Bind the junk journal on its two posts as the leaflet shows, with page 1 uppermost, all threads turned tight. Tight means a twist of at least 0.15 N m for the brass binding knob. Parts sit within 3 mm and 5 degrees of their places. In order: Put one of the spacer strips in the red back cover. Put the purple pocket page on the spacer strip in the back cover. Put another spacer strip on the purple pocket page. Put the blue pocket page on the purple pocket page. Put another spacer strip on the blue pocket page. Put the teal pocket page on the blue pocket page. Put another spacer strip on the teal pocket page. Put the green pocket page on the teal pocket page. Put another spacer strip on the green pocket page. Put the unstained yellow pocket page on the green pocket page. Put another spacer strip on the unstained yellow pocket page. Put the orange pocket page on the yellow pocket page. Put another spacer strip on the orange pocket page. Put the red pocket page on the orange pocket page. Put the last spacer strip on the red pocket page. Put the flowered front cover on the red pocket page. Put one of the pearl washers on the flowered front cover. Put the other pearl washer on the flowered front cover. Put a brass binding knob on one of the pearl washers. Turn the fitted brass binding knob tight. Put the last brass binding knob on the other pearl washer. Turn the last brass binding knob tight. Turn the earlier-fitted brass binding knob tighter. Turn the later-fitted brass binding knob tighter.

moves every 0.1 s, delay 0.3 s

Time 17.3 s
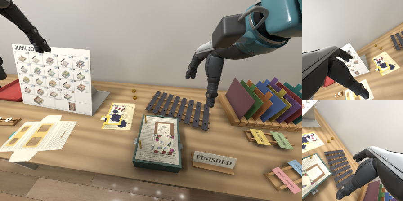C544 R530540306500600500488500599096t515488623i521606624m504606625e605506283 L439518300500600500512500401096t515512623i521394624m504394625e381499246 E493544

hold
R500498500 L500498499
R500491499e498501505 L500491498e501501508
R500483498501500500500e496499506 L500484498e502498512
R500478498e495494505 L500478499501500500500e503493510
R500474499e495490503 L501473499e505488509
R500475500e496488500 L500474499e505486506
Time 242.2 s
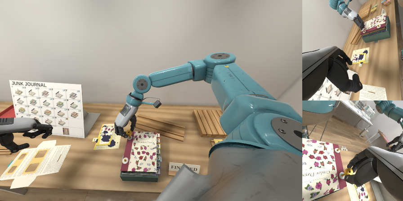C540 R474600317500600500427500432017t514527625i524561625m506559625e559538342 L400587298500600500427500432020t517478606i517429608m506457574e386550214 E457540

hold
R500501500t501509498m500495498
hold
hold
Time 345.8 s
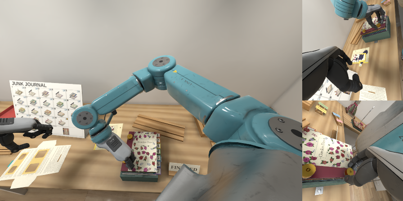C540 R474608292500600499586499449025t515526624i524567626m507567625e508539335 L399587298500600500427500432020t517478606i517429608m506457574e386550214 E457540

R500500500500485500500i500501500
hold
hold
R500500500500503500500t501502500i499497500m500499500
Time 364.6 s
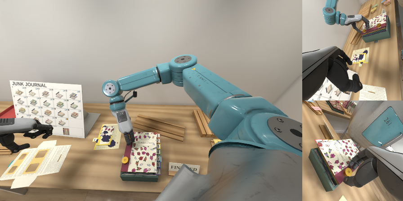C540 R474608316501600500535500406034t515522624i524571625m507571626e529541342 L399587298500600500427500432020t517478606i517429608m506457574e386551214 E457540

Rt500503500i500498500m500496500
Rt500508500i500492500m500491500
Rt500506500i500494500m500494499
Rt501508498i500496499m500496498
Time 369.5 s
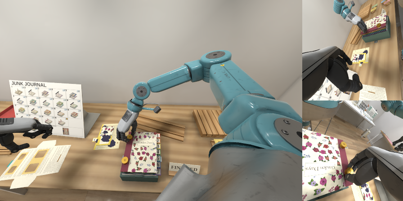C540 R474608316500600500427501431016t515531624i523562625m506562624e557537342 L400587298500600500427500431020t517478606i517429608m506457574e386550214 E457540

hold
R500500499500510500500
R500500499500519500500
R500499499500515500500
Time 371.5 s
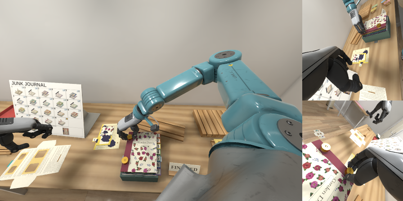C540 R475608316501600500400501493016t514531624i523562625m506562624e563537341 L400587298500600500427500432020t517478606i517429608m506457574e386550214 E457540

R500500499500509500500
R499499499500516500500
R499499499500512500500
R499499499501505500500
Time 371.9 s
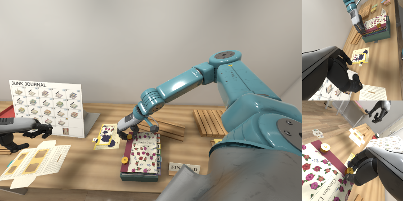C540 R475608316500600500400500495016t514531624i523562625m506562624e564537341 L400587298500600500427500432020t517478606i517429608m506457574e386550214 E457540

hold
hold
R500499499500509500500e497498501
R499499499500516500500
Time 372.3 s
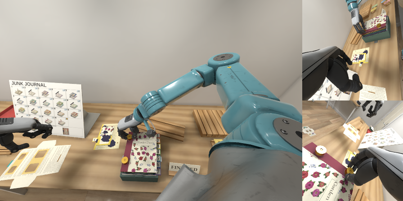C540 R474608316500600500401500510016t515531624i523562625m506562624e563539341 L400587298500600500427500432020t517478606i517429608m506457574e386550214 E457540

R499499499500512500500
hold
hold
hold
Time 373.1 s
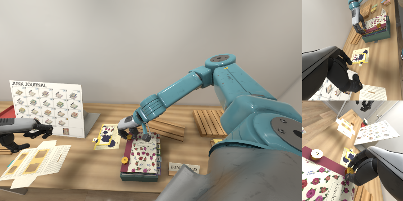C540 R474608316500600500403500525016t515531624i523562625m506562624e561540342 L399587298500600500427500432020t517478606i517429608m506457574e386550214 E457540

R500499500500501500500
hold
hold
R499499499t506521493i499491497m500489495
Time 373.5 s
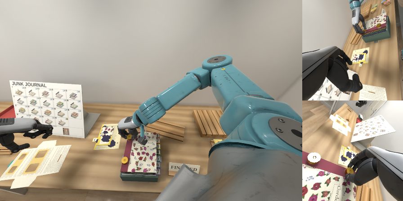C540 R474608316500600500407500536016t515531624i523562625m506562624e559541342 L399587298500600500427500432020t517478606i517429608m506457574e386550214 E457540

R499499499500499500500t502507498i500497499m500496498
R500499499500493500500t500499500i500501500m500501500
R500499499500484500500t500499500i499502500m500501500
R500500499500472499500t501499500i499502500m500502500
R501501499500462499500t501498500i500502500m500502500e503482498
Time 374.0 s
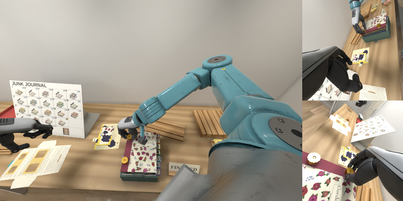C540 R474608316500600500407500536017t514530624i524562625m506562624e559541342 L399587298500600500427500432020t517478606i517429608m506457574e386550214 E457540

R501500500500461500500t500497500i500503500m500502500
R500499502500466501500i500501500
R499499501500477501500t500499500
R499499500500490500500t500499500m500501500
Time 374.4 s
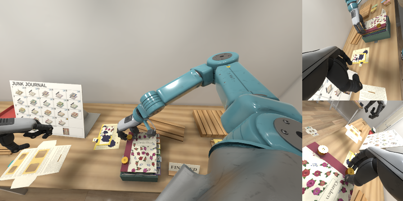C540 R474609316502600500400502498022t515528624i523565625m506566625e562537341 L399587298500600500427500432020t517478606i517429608m506457574e386551214 E457540

Ri501501500
Rm500501500
Rm501500500
R500501500t501504500i500497500m500496500
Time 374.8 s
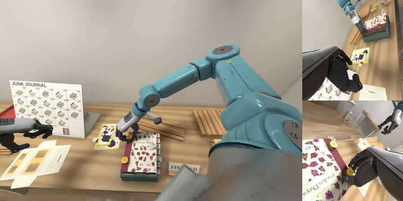C540 R474608316500600501407500464025t515526624i523566625m506567625e561532342 L399587298500600500427500431020t517478606i517429608m506457574e386551214 E457540

hold
Ri500497500m500496500
Rt500498500i500497500m500496500
Ri500497500m500501500
Ri500496500m500501500
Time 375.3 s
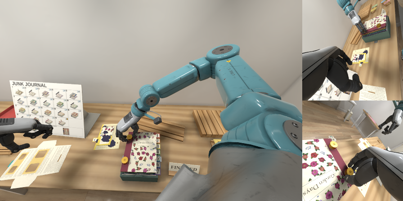C540 R474608316500600501407501464022t515528624i524565625m506565625e560533342 L399587298500600500427500432020t517478606i517429608m506457574e386551214 E457540

R500500501t501506499i500499500m500497499
Rt501515496i499495498m500492497
R500500500500507500500t502518495i498493497m500490496e505504500
R500500500500517500500t501514496i499494498m500492497
R500500500500522500500t501516496i499493498m499491497
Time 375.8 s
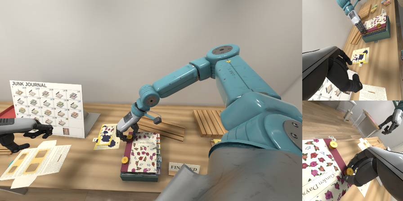C540 R474608316501600501407501464020t515528624i524562625m506563625e560533342 L399587298500600500427500432020t517478606i517429608m506457574e386550214 E457540

R500500500500524500500t503519494i499492497m499490496
R500499500500518501500i498492497
Rt506522493i498491497m499488495
R499500500500502500500t508525491i498490497m499486494
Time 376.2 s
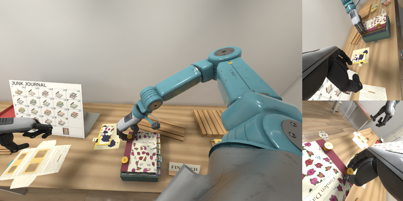C540 R474608316501600500401501488017t513530623i524561624m506562625e562534341 L400586298500600500427500432020t517478606i517429608m506457574e386550214 E457540

Rt509527489i498489496m499485493
hold
hold
R500499500500505500500
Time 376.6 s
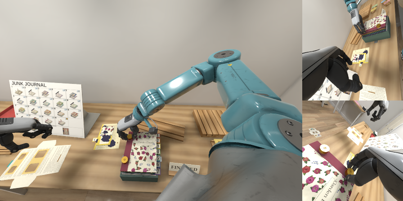C540 R474608316500600501400500499016t511530623i524560624m506562625e563536341 L399586298500600500427500431020t517478606i517429608m506457574e386550214 E457540

R500499500500512500500
R499500500500511500500
R499500500500506500500
Rt510527489
hold
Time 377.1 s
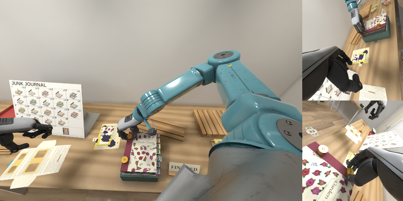C540 R474608316501600500400501507015t512531623i524560624m506562625e563537341 L400587298500600500427500432020t517478606i517429608m506457574e386550214 E457540

hold
R500499500500504500500
R500499500500511500500
R499499500500510500500
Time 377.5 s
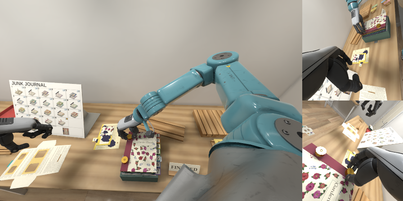C540 R474608316501600500401500512015t512531623i524560624m506562625e562538341 L400587298500600500427500432020t517478606i517429608m506457574e386550214 E457540

R499499500500505501500
hold
Rt510527489
Rt510524491i498490496m500487494
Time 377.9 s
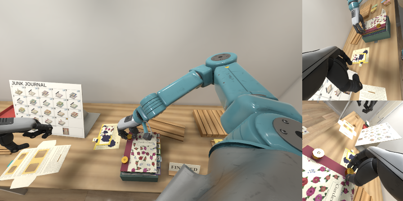C540 R474608316501600500402501522015t513531623i524560624m506562625e561539342 L400587298500600500427500432020t517478606i517429608m506457574e386550214 E457540

Rt504511497i499495499m500494498
R500500500500500499500t499500500i500501500m499500500
R500500500500495499500t500499500m499501500
R500500500500489500500t501499500i500502500m500502500
R501500500500480500500t501499500i500502500m500502500
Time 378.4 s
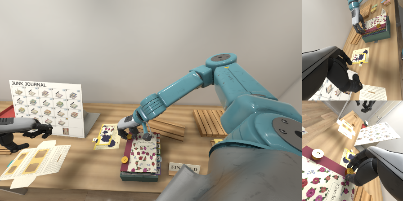C540 R474608316500600500403500523016t513530623i524560625m506562625e561539342 L400587298500600500427500432020t517478606i517429608m506457574e386550214 E457540

R501501500500470499500t501497500i500504500m500503500e501485499
R500500500500466499500
R500500500500466500500m500502500
R500500501500467500500t501499500i500502500e493501502
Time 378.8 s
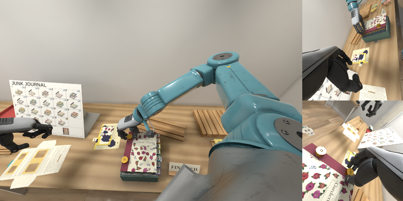C540 R474608316500600501400500506021t512528624i524563625m505565625e563537341 L400587298500600500427500432020t517478606i517429608m506457574e386550214 E457540

R499500501500465500500m501501500e492516503
R500500499499463500500t502500501i500502501
R500500498499462500500
R500499499499463500500
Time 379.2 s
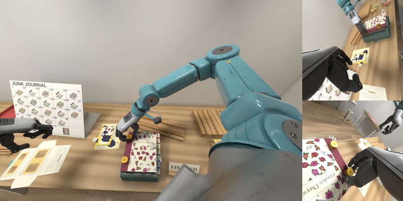C540 R474608317501600501409501458026t513525624i524566625m505567625e560533342 L399587298500600500427500432020t517478606i517429608m506457574e386550214 E457540

R500500499500475500500
R500500500500490500500
hold
R500500500
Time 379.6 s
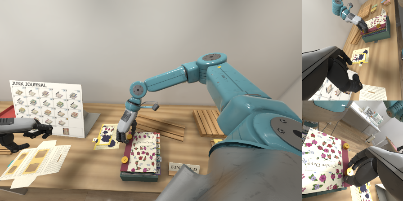C540 R474608316501600500444500417028t515525625i524568626m506568625e552540343 L399587298500600500427500431020t517478606i517429608m506457574e386550214 E457540

Rt500503500i499497500m500498500
Rt500506500i499494500m500495500
Rt500506500i500494500m500495500
Rt500500499i500494500m500495500
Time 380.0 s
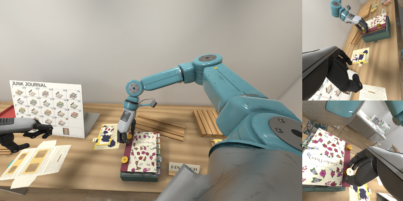C540 R474608316501600500452500413028t515525625i524568626m506568625e550540344 L399587298500600500427500432020t517478606i517429608m506457574e386550214 E457540

Rt501506498i500498499m500498499
Rt502518494i499493497m500494496
Rt503529489i498489495m499489494
Rt503532488i498487495m499488495
R499499500500501500500t503530488
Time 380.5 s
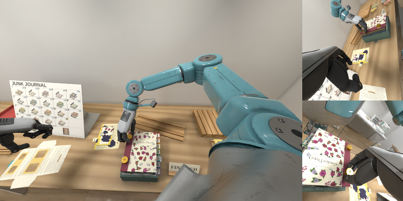C540 R474608316501600500451500413020t515527624i524562626m506562626e550540344 L399587298500600500427500432020t517478606i517429608m506457574e386550214 E457540

R499499500500509500500m500488495
R499499499500518500500i497487495
R499499499500523501500
R499499500500523501500
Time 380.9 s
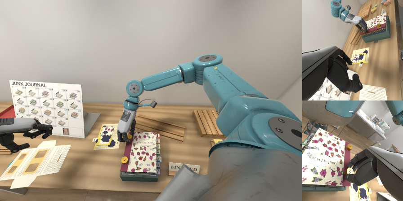C540 R474608317501600500451501413016t515531624i524561625m506562624e551540343 L399587298500600500427500432020t517478606i517429608m506457574e386550214 E457540

R499499500500516500500e508494498
R498499500
Rt510529489m499486494
hold
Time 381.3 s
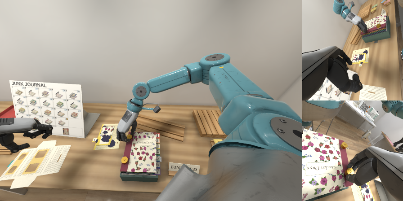C540 R474608316500600500428500431015t511531624i524560624m507563625e557539343 L399587298500600500427500432020t517478606i517429608m506457574e386550214 E457540

hold
R498499501501508500500t511529488
R498499501501514500500
R498499501500511501500
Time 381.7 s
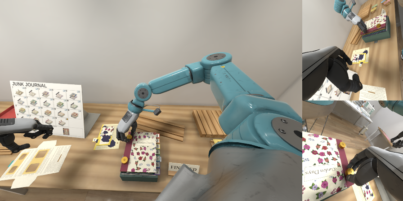C540 R474609316501600500424501435015t510531624i524560624m507563625e557539343 L399588298500600500427500432020t517478606i517429608m506457574e386551214 E457540

Rt513529488m499485493
hold
hold
R500500500500500500500t515530488
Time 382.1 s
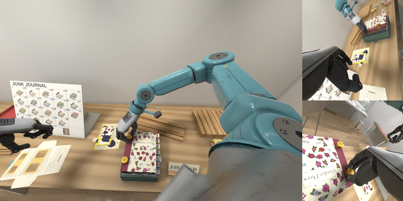C540 R474609316501600500417501444015t509531623i524559624m507563625e559538342 L399587298500600500427500432020t517478606i517429608m506457574e386551215 E457540

hold
hold
Rt516530488m498485493
R500500500500500500500
